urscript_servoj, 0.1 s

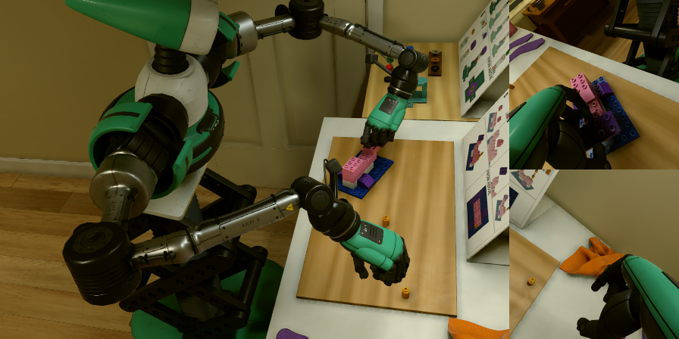R joints 139 78 -123 117 73 -60 43, 532 -313 942, 1 0 -100, 100 1 1, 26, tips 15 18 125, 15 75 126, 6 44 74, -10 41 66, -22 39 59. L joints 93 50 -88 84 120 -87 -81, 478 196 833, -12 10 -99, 44 90 4, 21, tips 18 -21 107, 17 -70 107, 6 -45 63, -10 -43 56, -22 -42 51. Torso joints 184. Base. Camera 578 -957 1743, -27 72 -64, 96 24 -14
servoj([2.4200, 1.3577, -2.1519, 2.0386, 1.2799, -1.0496, 0.7541]) # right
rq_move(185) # right
set_thumb([0.015, 0.018, 0.125]) # right
set_index([0.015, 0.075, 0.126]) # right
set_middle([0.006, 0.044, 0.074]) # right
set_ring([-0.010, 0.041, 0.066]) # right
set_little([-0.022, 0.039, 0.059]) # right
servoj([1.6170, 0.8678, -1.5445, 1.4709, 2.1021, -1.5269, -1.4140]) # left
rq_move(198) # left
set_thumb([0.018, -0.021, 0.107]) # left
set_index([0.017, -0.070, 0.107]) # left
set_middle([0.006, -0.045, 0.063]) # left
set_ring([-0.010, -0.043, 0.056]) # left
set_little([-0.022, -0.042, 0.051]) # left
set_torso([0.184])
set_base([0.000, 0.000, 0.0000])

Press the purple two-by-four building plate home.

rq_move(186) # right
set_ring([-0.010, 0.041, 0.065]) # right
set_little([-0.021, 0.039, 0.059]) # right
servoj([1.6490, 0.8698, -1.5730, 1.4747, 2.1223, -1.5239, -1.4137]) # left
rq_move(182) # left
set_thumb([0.017, -0.017, 0.107]) # left
set_index([0.016, -0.075, 0.107]) # left
set_middle([0.006, -0.043, 0.069]) # left
set_ring([-0.010, -0.040, 0.060]) # left
set_little([-0.021, -0.040, 0.055]) # left
set_base([0.000, 0.000, 0.0001])
